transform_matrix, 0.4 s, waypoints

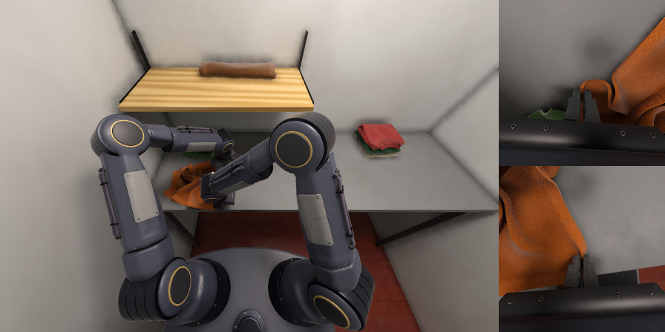R 362 110 817, 26 -1 -97, -8 -100 -1, 4. L 533 127 817, 13 12 -98, -71 70 -1, 4. Base. Head 0 52. Camera 48 2 1468, 61 0 -79, 0 -100 0
right matrix: 0.963 -0.082 0.257 0.362 -0.082 -0.997 -0.011 0.110 0.257 -0.010 -0.966 0.817; gripper: 0.004
left matrix: -0.688 -0.714 0.130 0.533 -0.704 0.700 0.119 0.127 -0.176 -0.010 -0.984 0.817; gripper: 0.004
base: 0.000 0.000 0.000
head: 0.000 0.908

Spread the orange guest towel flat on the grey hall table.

right matrix: 0.963 -0.026 0.268 0.360 -0.037 -0.999 0.036 0.049 0.267 -0.045 -0.963 0.839; gripper: 0.000
left matrix: -0.595 -0.782 0.188 0.502 -0.782 0.616 0.090 0.125 -0.186 -0.094 -0.978 0.836; gripper: 0.000
head: 0.002 0.906
